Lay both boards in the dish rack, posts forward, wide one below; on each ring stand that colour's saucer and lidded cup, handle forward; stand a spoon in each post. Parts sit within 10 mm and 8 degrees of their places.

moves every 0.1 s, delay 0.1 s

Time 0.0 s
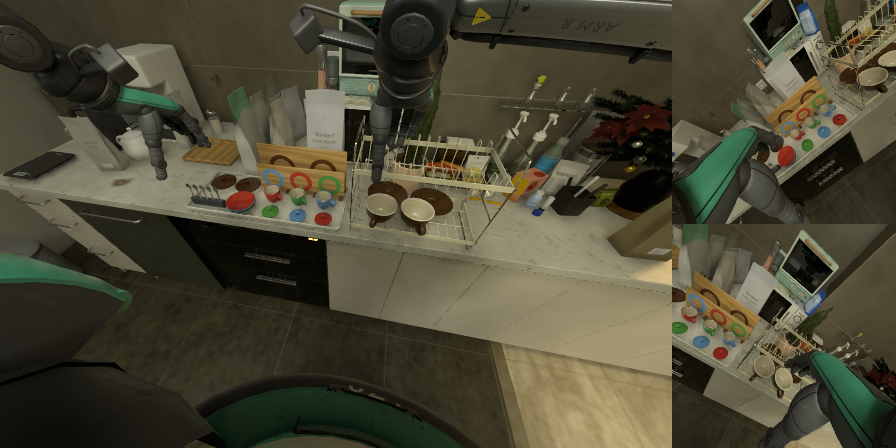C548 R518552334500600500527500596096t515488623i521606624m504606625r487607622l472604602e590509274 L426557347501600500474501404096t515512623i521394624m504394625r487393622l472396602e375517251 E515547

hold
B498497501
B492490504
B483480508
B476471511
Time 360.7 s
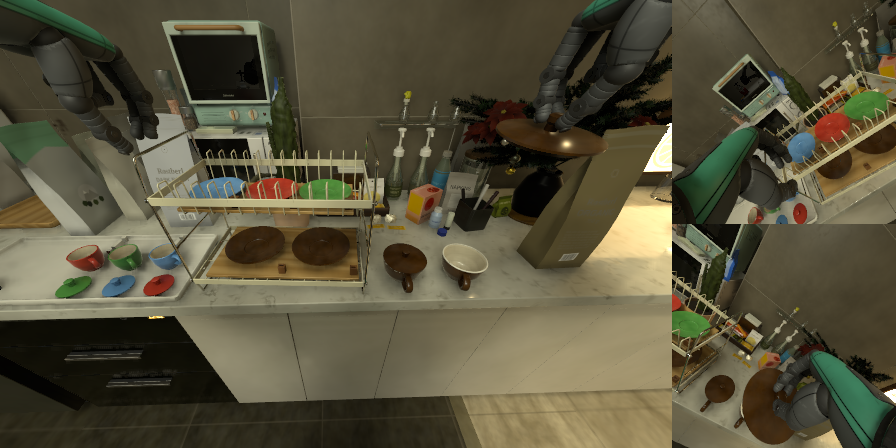C537 R562514318500598517502483598009t515534624i524556625m506559625r490543555l478542551e620520248 L437518321500598518499518402023t515472625i523434626m506434625r490460566l479461560e375516244 E500530

hold
hold
hold
hold
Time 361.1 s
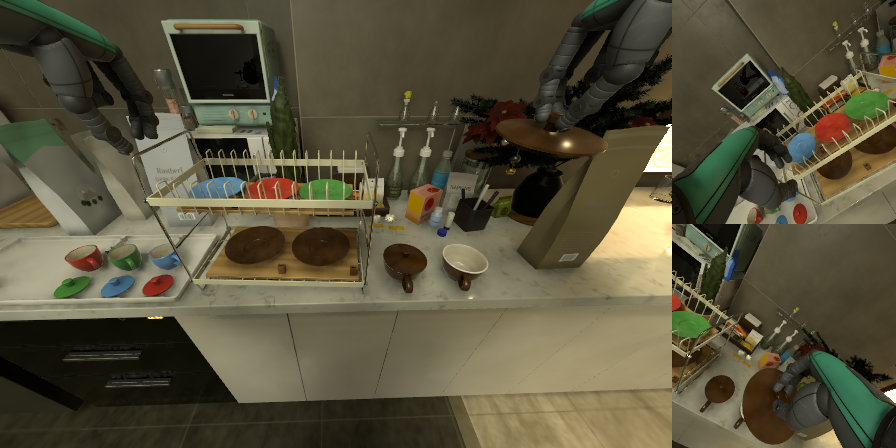C537 R562514318500598517502483598009t515534624i524556625m506559625r490543555l478542551e620520248 L437519321500598518499518402023t515472625i523434626m506434625r490460566l479461560e376516244 E500530

hold
hold
hold
R504511507499500500500
R509524516498500500500
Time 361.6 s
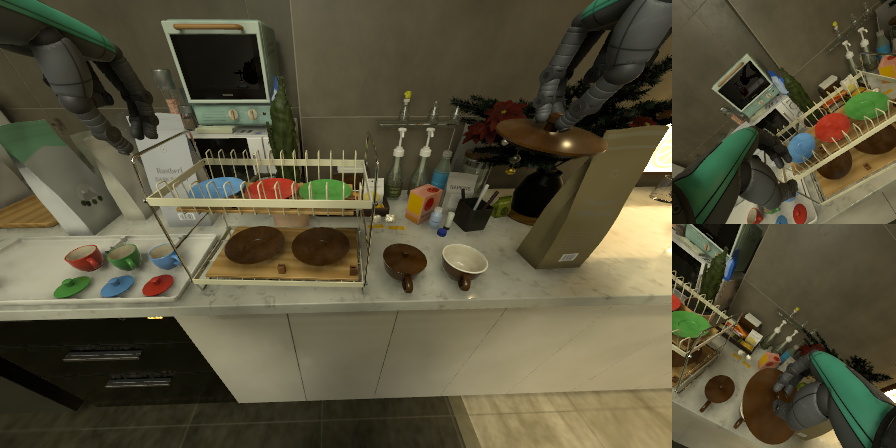C537 R562514318500598517501483598009t515534624i524556625m506559625r490543555l478542551e620520248 L437519321500598518499518402023t515472625i523434626m506434625r490460566l479461560e376516244 E500530

R514536524497500500500
R516540528497499500500
R516543529497499500500
R516544529497499500500
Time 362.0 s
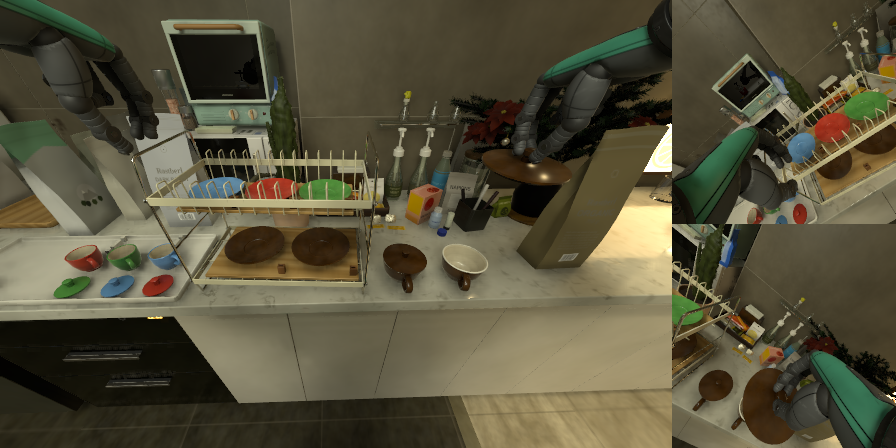C537 R567528328500599513501487599009t515534624i524556625m506559625r490543555l478542551e622525247 L437519321500598518499518402023t515472625i523434626m506434625r490460566l479461560e376516244 E500530

R516544528497500500500
R517544529497500500500
R516543529497500500500
R516543529497500500500e499507506
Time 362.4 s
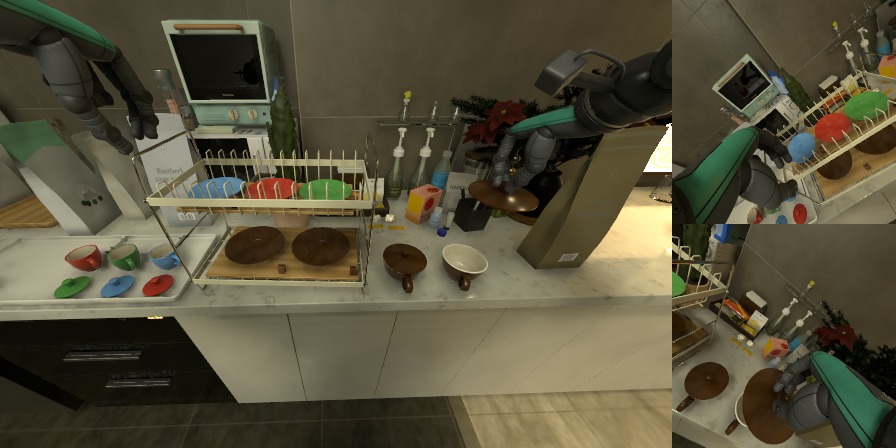C537 R574547339500600508500492600009t515534624i524556625m506559625r490543555l478542551e623530247 L437518321500598518499518402023t515472625i523434626m506434625r490460566l479461560e376516244 E500530

R516543529497499500500e499504508
R516543529498499500500
R516543529498500500500
R515540528498500500500
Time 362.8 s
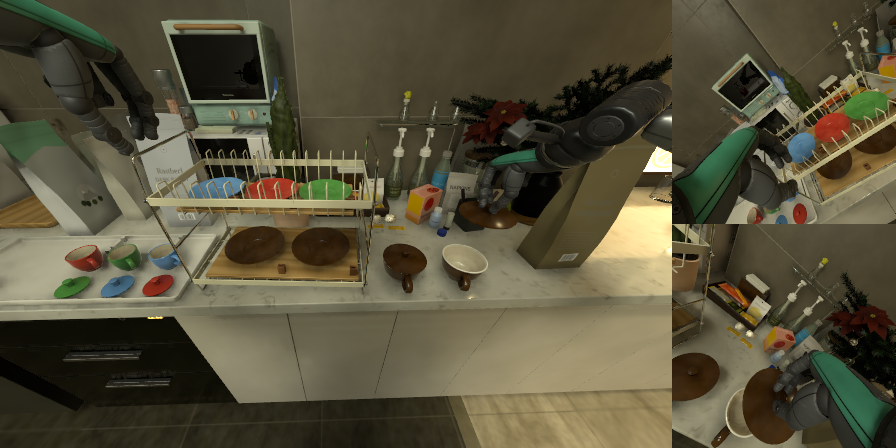C537 R581565350500600503499497600009t515534624i524556625m506559625r490543555l478542551e622532250 L437519321500598518499518402023t515472625i523434626m506434625r490460566l479461560e376516244 E500530

R513533522498500500500
R509523516499500500500
R504511508
R500503503500500500500t500516495i498493497
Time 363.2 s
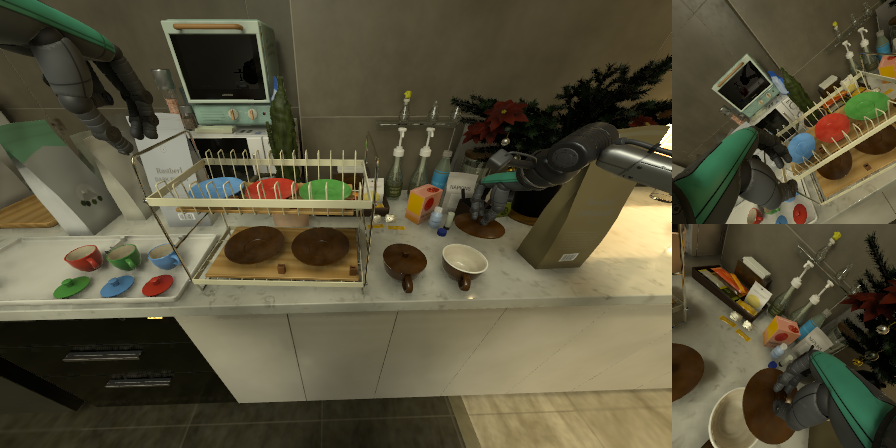C537 R585578358500600500499500600009t515534624i524556625m506559625r490543555l478542551e620536256 L437518321500598518499518402023t515472625i523434626m506434625r490460566l479461560e376516244 E500530

R500498500
hold
hold
hold
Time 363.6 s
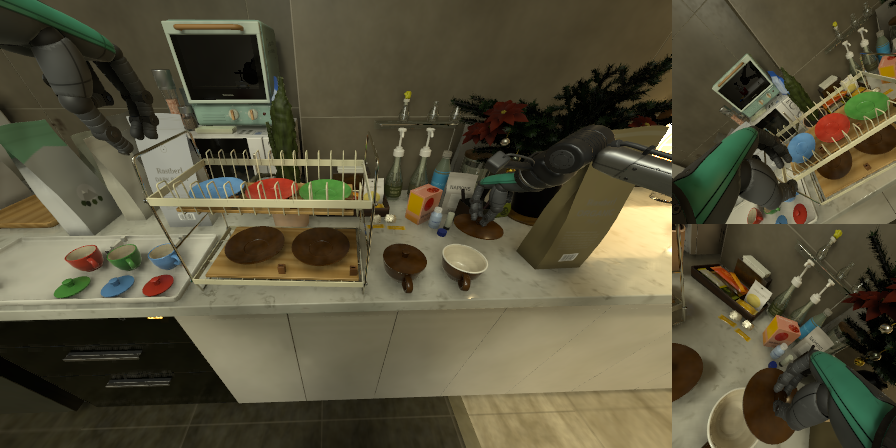C537 R585578359500600500499500600009t514534624i523556625m506559625r490543555l478542551e620536256 L437519321500598518499518402023t515472625i523434626m506434625r490460566l479461560e376516244 E500530

R495512492502500499500
R491526485503500499500
R489537480504500499500
R490537483504500499500
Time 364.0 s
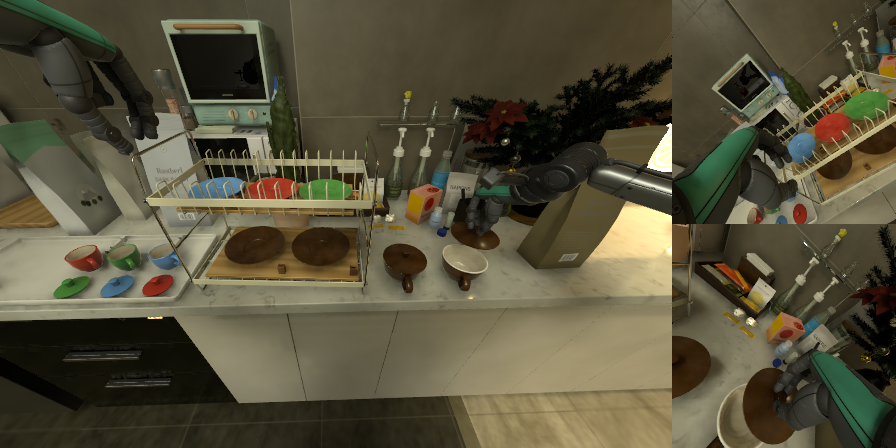C537 R583584355501600503499497600009t514534624i523556625m506559625r490543555l478542551e621537254 L437519321500598517499517402023t515472625i523434626m506434625r490460566l479461560e376516244 E500530

R493531489
R497523496
R500511500
R500504500
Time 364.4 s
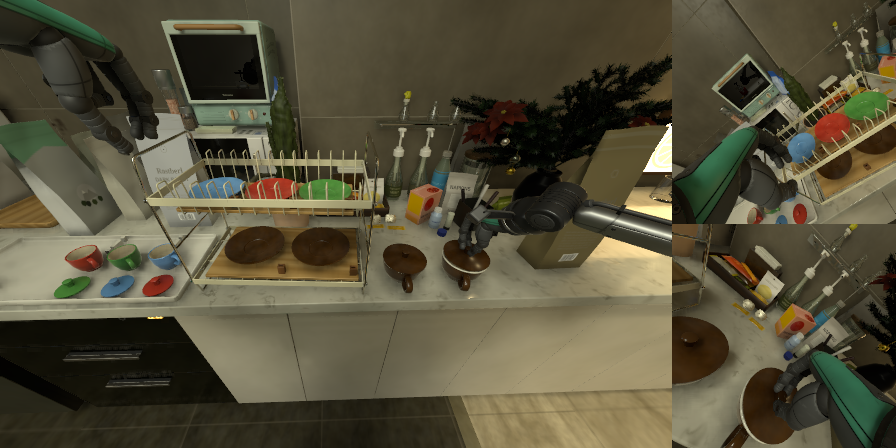C537 R581596352502600506499494600009t514534624i523556625m506559625r490543555l478542551e622540250 L437519321500598518499518402023t515472625i523434626m506434625r490460566l479461560e376516244 E500530

hold
hold
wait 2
R500500500
R500502500
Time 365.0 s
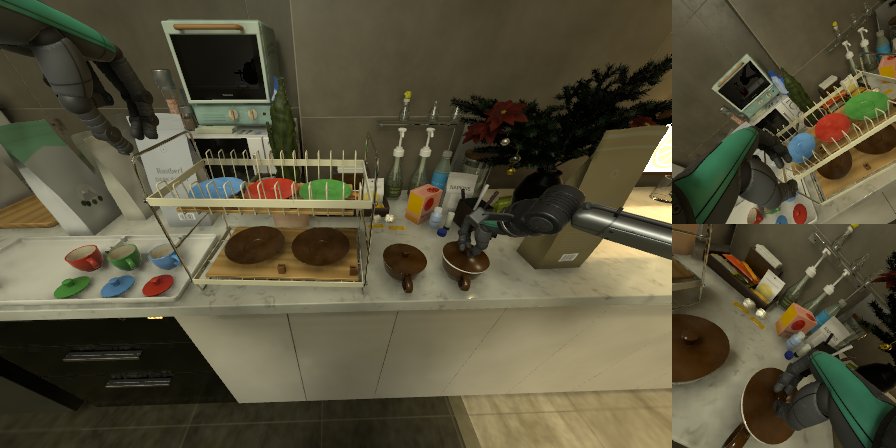C537 R581596351502600506499494600009t514534624i523556625m506559625r490543555l478542551e622540250 L437519321500598518499518402023t515472625i523434626m506434625r490460566l479461560e376516244 E500530

R500503499
R500503499
R500499500
hold
